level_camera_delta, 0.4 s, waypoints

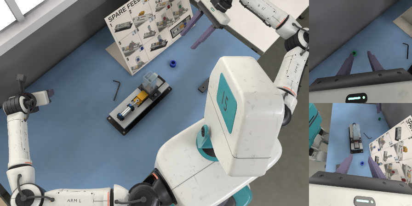R 179 978 680, -55 76 -34, -53 0 85, 62. L -401 1098 486, 0 84 55, 98 -11 17, 55. Base. Camera 1197, 4 92 38, 100 -4 0

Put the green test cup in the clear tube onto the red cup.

R500500500500501500500 L469510516507491514500 B500500500
